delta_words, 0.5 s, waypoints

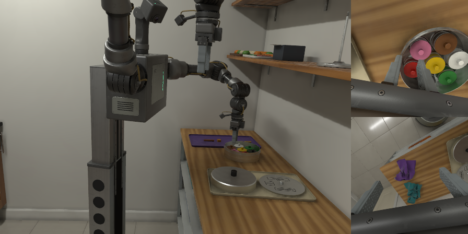R 86 57 847, 0 100 0, 21 0 98, 110. L 363 500 1531, 0 100 0, 41 0 91, 30. Base. Camera 624, 1 24 97, 100 -5 0

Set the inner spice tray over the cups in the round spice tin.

R right 0 L left 50 up 133 near 126 tipaway 1 cw 35 B500500500
